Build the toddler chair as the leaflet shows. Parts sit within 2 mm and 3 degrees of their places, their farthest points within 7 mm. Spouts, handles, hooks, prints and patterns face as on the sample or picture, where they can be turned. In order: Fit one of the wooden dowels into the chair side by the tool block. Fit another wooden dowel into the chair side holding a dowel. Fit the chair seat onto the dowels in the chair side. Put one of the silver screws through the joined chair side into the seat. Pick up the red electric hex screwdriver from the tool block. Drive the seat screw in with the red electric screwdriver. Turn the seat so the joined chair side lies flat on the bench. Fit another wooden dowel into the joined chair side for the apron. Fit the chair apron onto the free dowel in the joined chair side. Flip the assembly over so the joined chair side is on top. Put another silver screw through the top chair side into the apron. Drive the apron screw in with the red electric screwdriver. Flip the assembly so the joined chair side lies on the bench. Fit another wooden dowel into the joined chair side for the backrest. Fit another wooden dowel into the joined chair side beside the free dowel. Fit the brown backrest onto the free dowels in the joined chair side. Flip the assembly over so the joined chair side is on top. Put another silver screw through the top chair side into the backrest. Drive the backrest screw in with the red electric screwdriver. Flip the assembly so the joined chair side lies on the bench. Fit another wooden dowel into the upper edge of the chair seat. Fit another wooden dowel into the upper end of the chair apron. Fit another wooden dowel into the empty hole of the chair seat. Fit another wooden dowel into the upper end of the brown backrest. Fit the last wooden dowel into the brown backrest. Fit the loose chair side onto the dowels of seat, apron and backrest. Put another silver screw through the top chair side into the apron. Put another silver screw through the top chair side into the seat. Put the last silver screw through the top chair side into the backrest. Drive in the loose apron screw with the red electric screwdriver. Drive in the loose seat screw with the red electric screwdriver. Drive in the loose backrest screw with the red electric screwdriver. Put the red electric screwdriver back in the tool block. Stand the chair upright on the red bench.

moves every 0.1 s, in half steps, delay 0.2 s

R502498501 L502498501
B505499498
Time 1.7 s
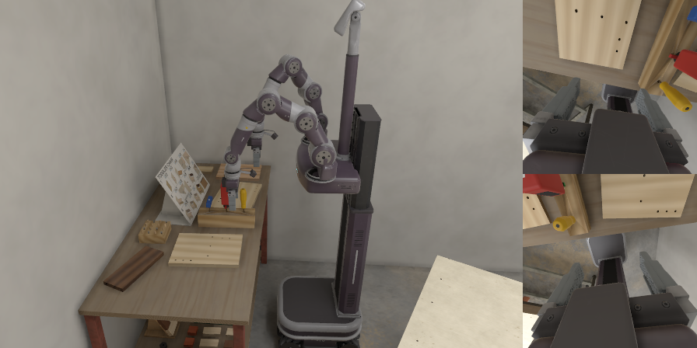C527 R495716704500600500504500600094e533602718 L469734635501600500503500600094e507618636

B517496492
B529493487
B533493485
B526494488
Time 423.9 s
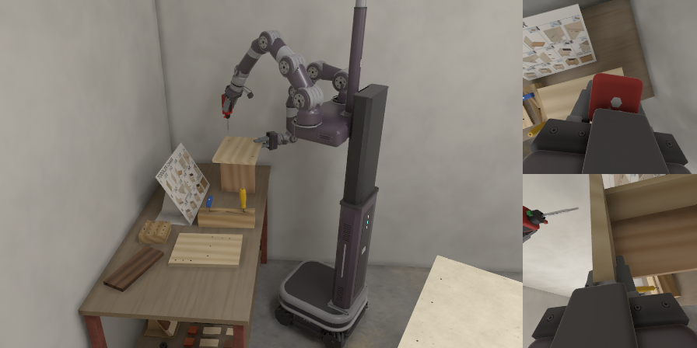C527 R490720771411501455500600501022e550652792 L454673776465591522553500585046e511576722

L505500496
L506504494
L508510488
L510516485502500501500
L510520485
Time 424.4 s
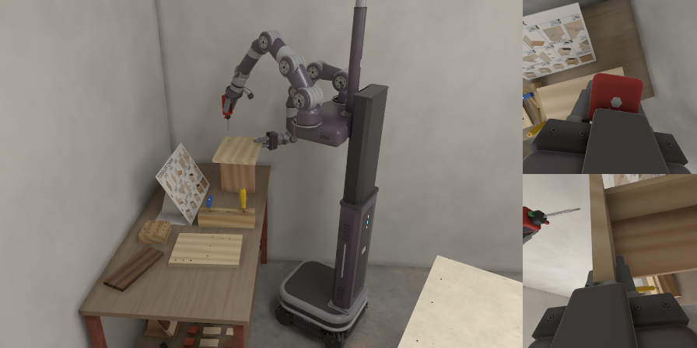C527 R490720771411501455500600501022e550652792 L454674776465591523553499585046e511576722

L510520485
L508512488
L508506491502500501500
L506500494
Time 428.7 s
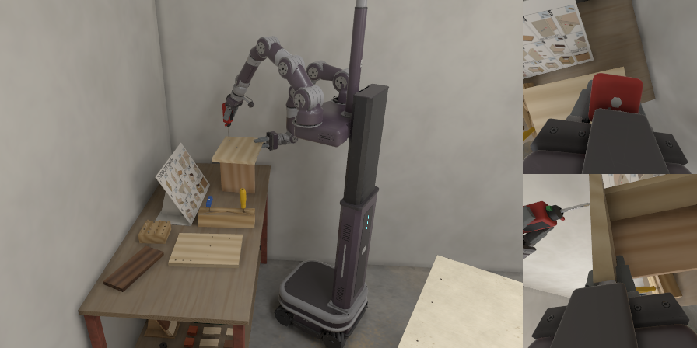C527 R490720771410500456500600500022e550652792 L454685777464590524552497586046e508583726

hold
L501506496
hold
hold
hold
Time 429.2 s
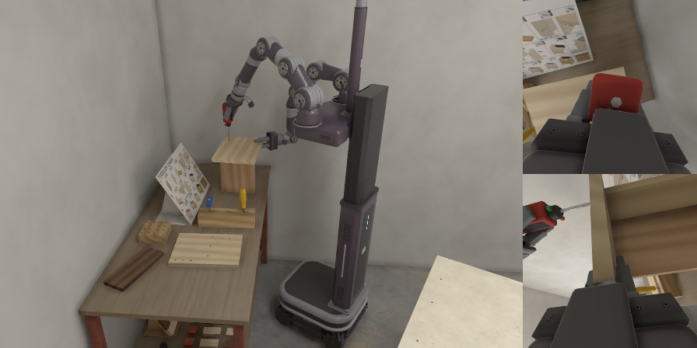C527 R490720771410500456500600500022e550652792 L454685777464590524552497586046e508583726

hold
L499508494
hold
hold
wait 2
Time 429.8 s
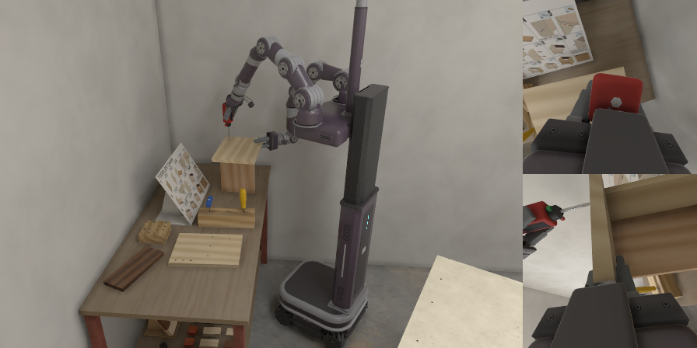C527 R490720771410500456500600500022e550652792 L454685777465590524552497586046e508583726

L501508496
hold
hold
hold
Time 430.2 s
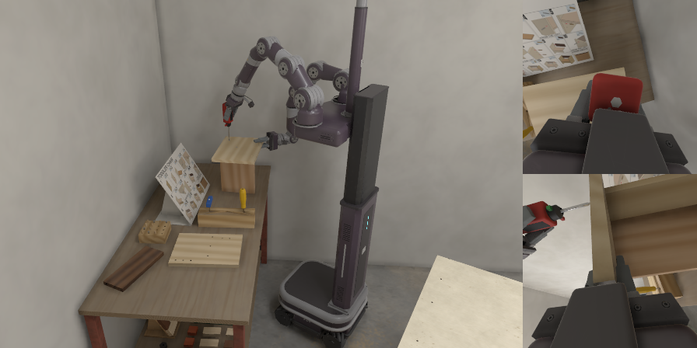C527 R490720771410500456500600500022e550652792 L454685777464590524550497587046e508583726

hold
hold
hold
hold
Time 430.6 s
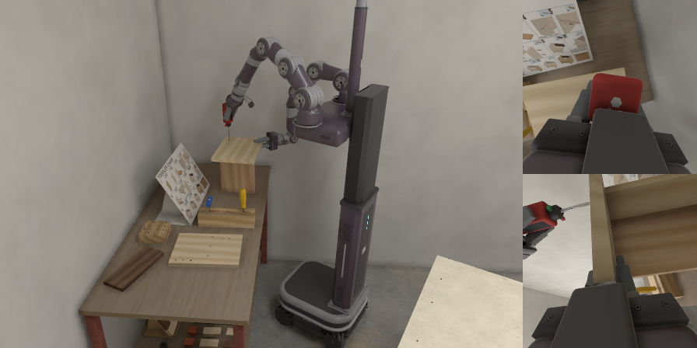C527 R490720771410500456500600500022e550652792 L454685778464590524550496587046e508583726

hold
hold
hold
hold
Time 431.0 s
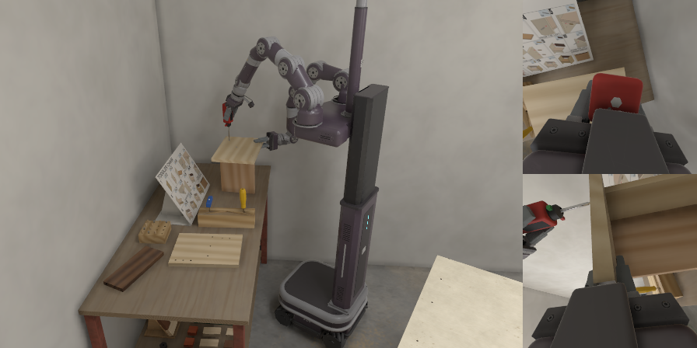C527 R490720771410500456500600500022e550652792 L454685778464590524550497586046e508583726

hold
hold
hold
R503494499
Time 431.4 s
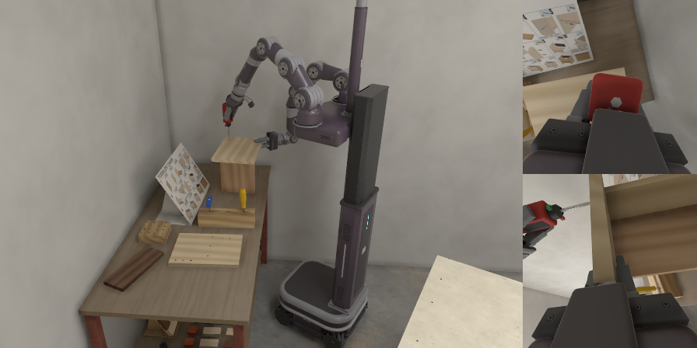C527 R490720771410500456500600500022e550652792 L454685778464590524550497586046e508584726

hold
hold
hold
hold
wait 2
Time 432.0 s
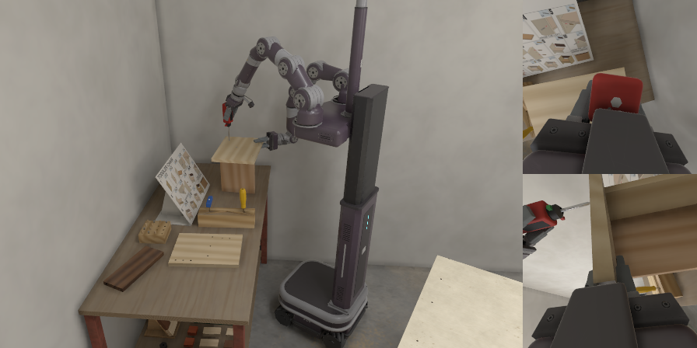C527 R490720771410500456500600500022e550652792 L454685778464590524550497586046e508583726

hold
hold
hold
hold
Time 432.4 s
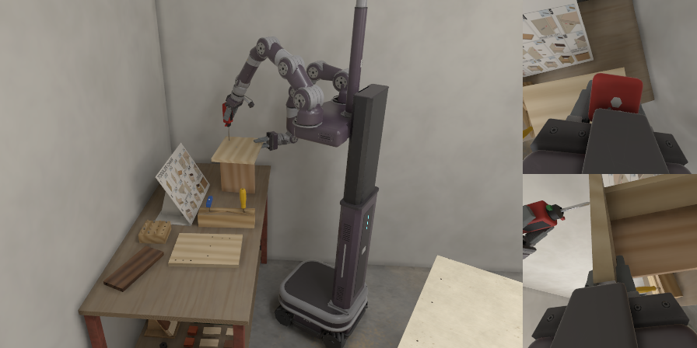C527 R490720771410500456500600500022e550652792 L454685778464590524550497587046e508584726

hold
hold
hold
hold
